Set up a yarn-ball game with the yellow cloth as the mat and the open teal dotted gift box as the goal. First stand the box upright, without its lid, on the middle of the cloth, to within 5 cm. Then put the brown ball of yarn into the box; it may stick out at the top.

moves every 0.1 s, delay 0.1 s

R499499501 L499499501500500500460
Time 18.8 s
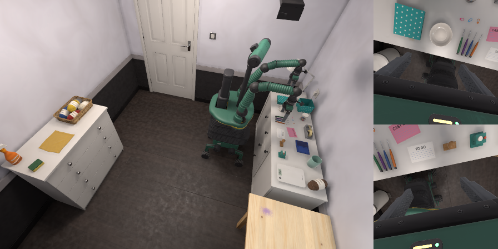C550 R716792527500600500474500403110e648739562 L764786624500600500474500403110e696746650

L505503499499500498460
L514509497499499494460
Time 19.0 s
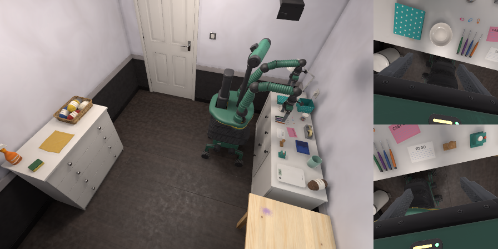C550 R716792527500600500474500403110e648739562 L765787624501600500474500403089e696746650

L525515495498499490460
R499498500 L534521493497499487466
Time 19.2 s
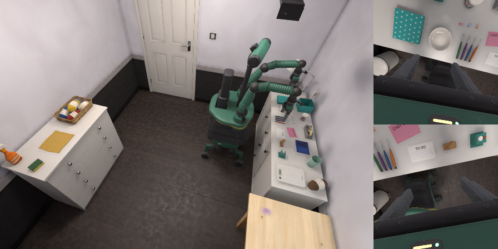C550 R716792527500600500474500403110e648739562 L770790623507600499475501403060e695746651

L540524491496498485500
L542525491496498484500
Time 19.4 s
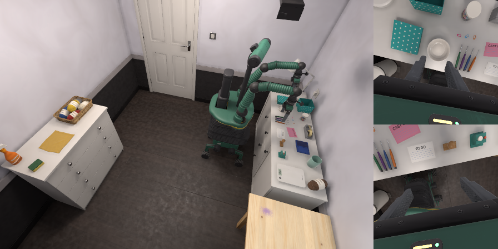C550 R716792527500600500474500403110e648739562 L779796621517598496476501403040e695746651

L543526491496498483500
L543525491495498482500
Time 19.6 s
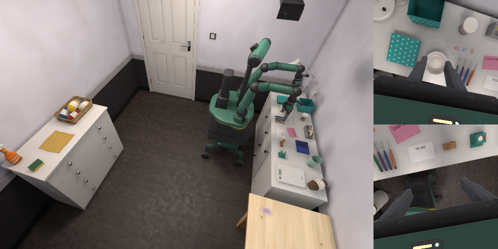C550 R716792527500600500474500403110e648739562 L788802619529596495478501403040e696746650

L542525491495498482500
L542524491496498483500
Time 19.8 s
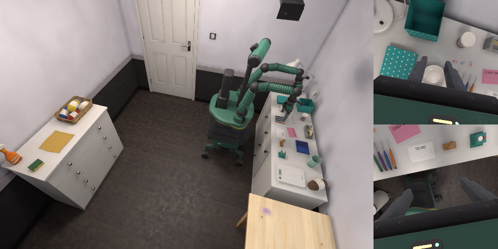C550 R716792527500600500474500403110e648739562 L797807617540591492479501402040e696746650

L541523491496498483500
L539523491496498484500
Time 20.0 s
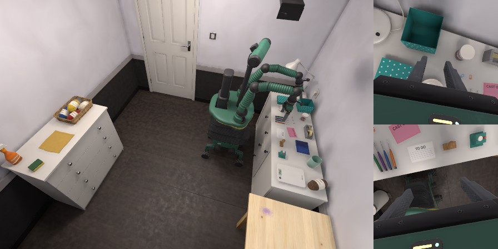C550 R716792527500600500474500403110e648739562 L806813616550586491481501402040e698747649

L532518493496498486500
L523513495497499490500
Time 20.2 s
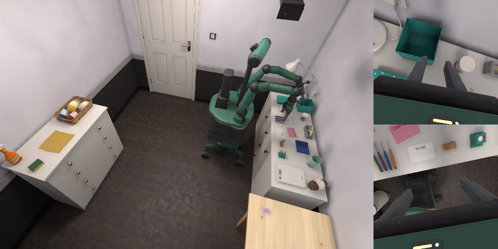C550 R716792527500600500474500403110e648739562 L814817614559580490482500402040e701749648

L513507497498499493500
hold
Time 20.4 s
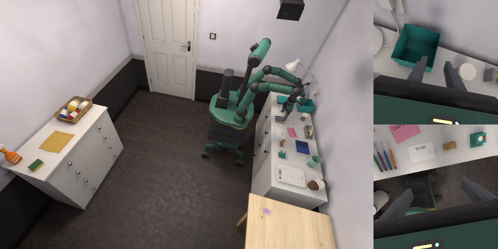C550 R716792527500600500474500403110e648739562 L817820613563577489483500401040e702750647

hold
L499498501
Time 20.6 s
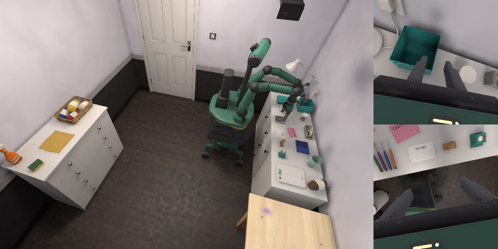C550 R716792527500600500474500403110e648739562 L817820613563577489483500401040e702750646

hold
hold
L499497501
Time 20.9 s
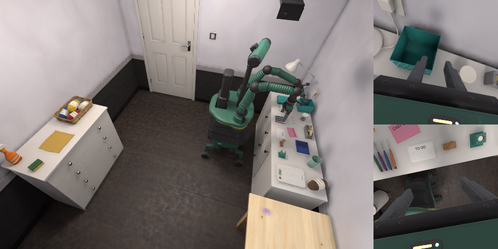C550 R716792527500600500474500403110e648739562 L817820613564576489483500401040e702750647

hold
hold
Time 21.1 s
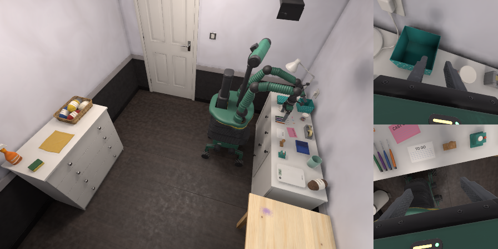C550 R716792527500600500474500403110e648739562 L817819613564576489483500401040e702750647

hold
L504508500500502500500
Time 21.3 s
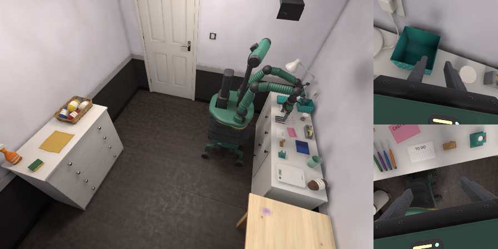C550 R716792527500600500474500403110e648739562 L817819613564576489483500401040e702750647

L510519498501504500500
L518529496501504500500
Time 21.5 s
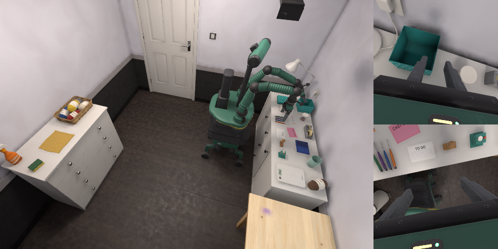C550 R716792527500600500474500403110e648739562 L819823613563577488480500402040e705751646

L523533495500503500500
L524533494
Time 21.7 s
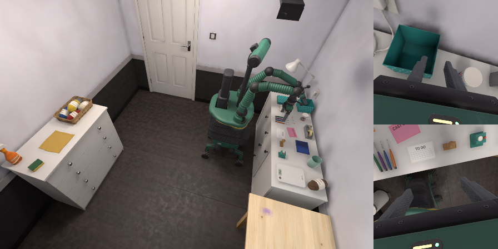C550 R716792527500600500474500403110e648739562 L824831612562577486478501402040e711756645

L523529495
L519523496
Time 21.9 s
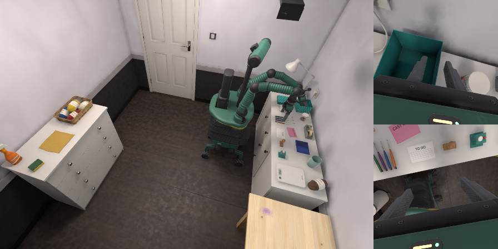C550 R716792527500600500474500403110e648739562 L830838610562577486478500403040e716761644

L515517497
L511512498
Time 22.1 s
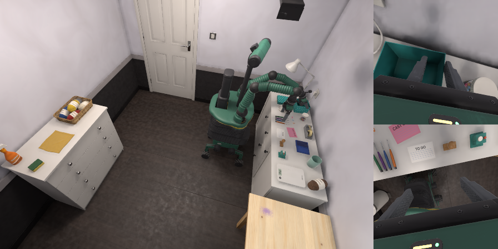C550 R716792527500600500474500403110e648739562 L833842610562577486478500402040e720764643

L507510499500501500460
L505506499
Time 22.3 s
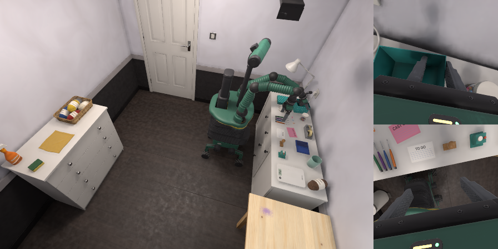C550 R716792527500600500474500403110e648739562 L835844609562577486477500403031e722767643

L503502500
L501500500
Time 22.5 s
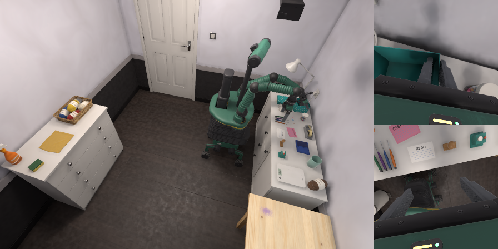C550 R716792527500600500474500403110e648739562 L836845609562577486477500403002e723768643

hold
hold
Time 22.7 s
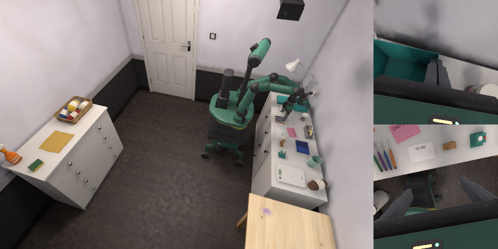C550 R716792527500600500474500403110e648739562 L836845609562577486477500403001e723768643

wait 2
L498487501
L496473501
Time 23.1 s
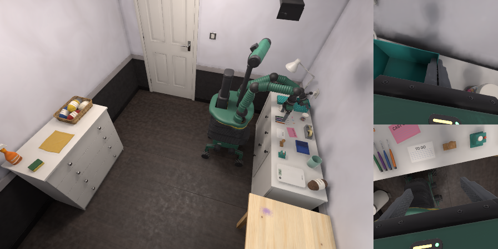C550 R716792527500600500474500403110e648739562 L836844609562577485477500403001e722767643

L491459502500499499500
L487451503
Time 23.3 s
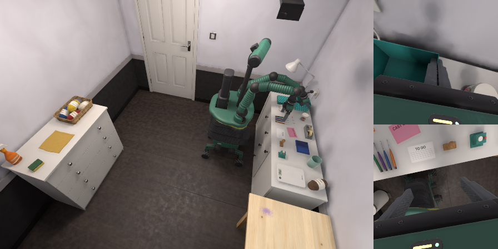C550 R717792527500600500474500403110e648739562 L834836609562577486478500403001e719764644

L483449504500499500500
L480450505500499500500
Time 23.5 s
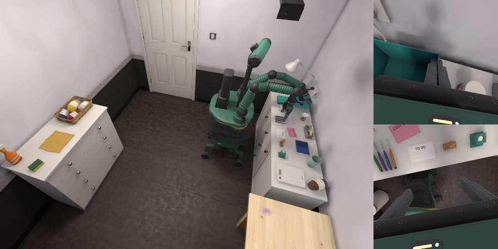C550 R716792527500600500474500403110e648739562 L831825610563576486478500402001e715759645

L474453506500499500500
L467457507
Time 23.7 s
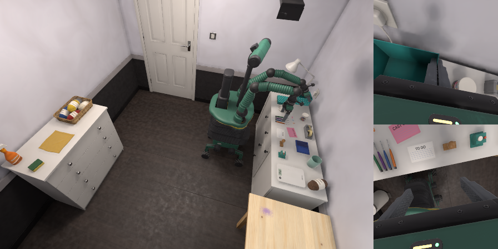C550 R716792527500600500474500403110e648739562 L826815611563576486479500402001e709754646

L460464509500499500500
L455471510
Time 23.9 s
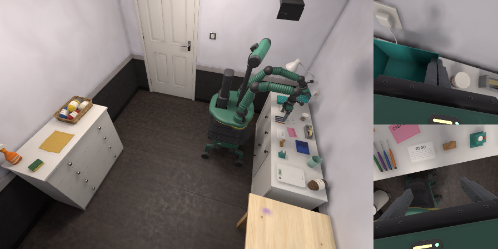C550 R716792527500600500474500403110e648739562 L818807613564576487480500402001e701749648

L451478511500499501500
L449483511501499501500
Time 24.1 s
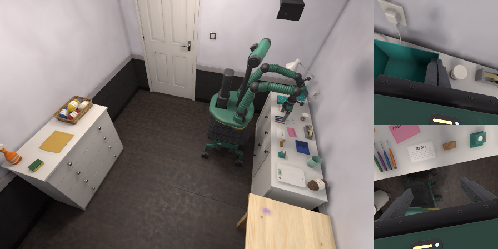C550 R716792527500600500474500403110e648739562 L808803615564576487480500402001e691744651

L448486512501499501500
L448488512500499501500
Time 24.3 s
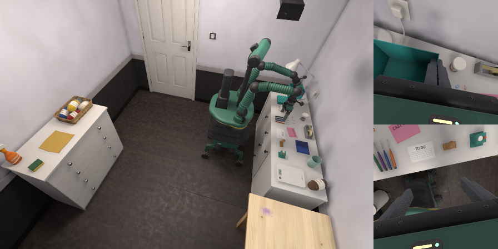C550 R716792527500600500474500403110e648739562 L797800617564576488481500402001e681741655

L448489512500499501500
L448489511
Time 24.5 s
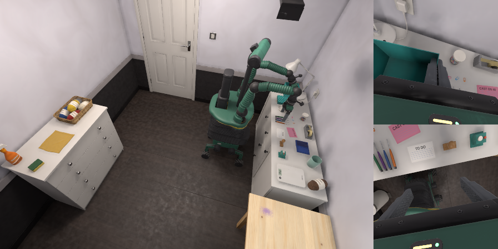C550 R716792527500600500474500403110e648739562 L786798619564576488482500402001e671739659

L449490511501499501500
L452490510
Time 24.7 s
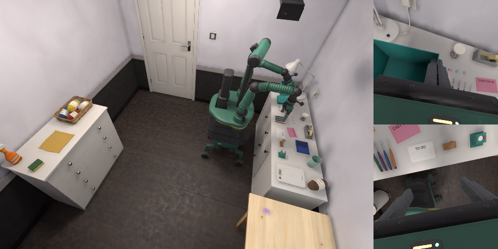C550 R716792527500600500474500403110e648739562 L775795621564576488482500402001e661739663

L462492508
L474495506
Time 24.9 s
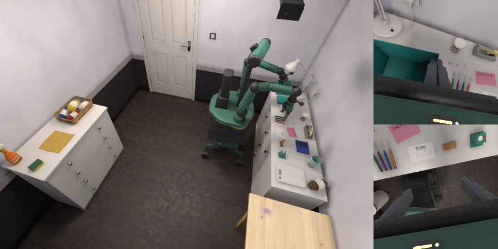C550 R716792527500600500474500403110e648740562 L767794623564576488482500402001e653740666

L487498503
L496499501500499501500
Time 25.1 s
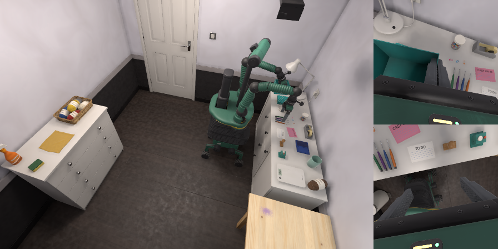C550 R716792527500600500474500403110e649740562 L764793623564576489482500402001e651740667

hold
hold
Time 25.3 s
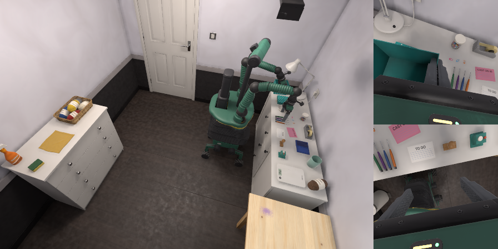C550 R716792527500600500474500403110e649740562 L764794623564576489483500401001e651740667

hold
hold
B499499501
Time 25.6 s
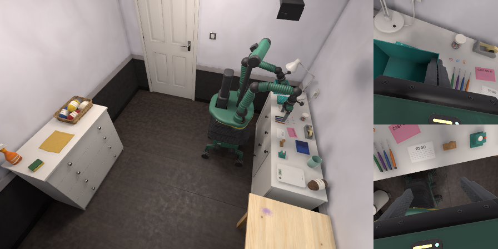C550 R716792527500600500474500403110e648740562 L764794623564576489483500401001e651740667

B496494505
B493488511
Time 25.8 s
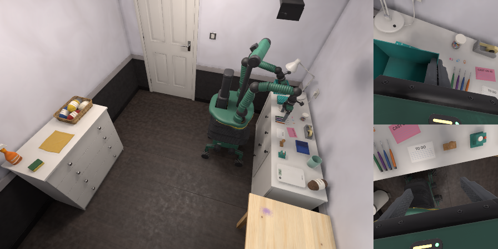C550 R717792527500600500474500403110e648739561 L763794624564576489484500401001e650740666

B489481516
B484475521
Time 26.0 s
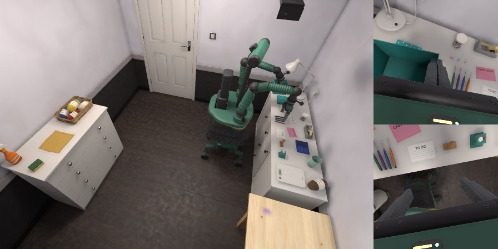C550 R715791526500600500477500403110e646739558 L760794624564576491486499401001e645740664

B481470527
B478465531
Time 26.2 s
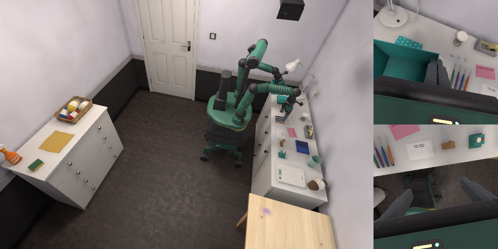C550 R713792523500600500481500402110e642739553 L753794623564576493490500400001e637740658

B475459535
B473455540
